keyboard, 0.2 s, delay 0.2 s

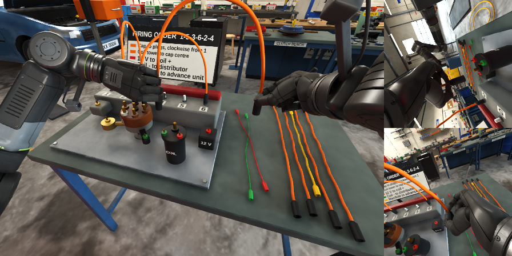R 147 182 322, -60 62 51, 65 1 76, 0, tips 17 37 106, 19 54 109, 7 46 62, -10 44 56, -22 42 50. L -77 199 378, 68 44 58, -65 1 76, 0, tips 18 -37 106, 19 -53 108, 7 -45 63, -10 -43 56, -22 -42 51. Base. Head 0 30. Camera 444, 0 64 76, 100 0 0

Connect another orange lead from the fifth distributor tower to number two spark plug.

B 1 4 -0.2
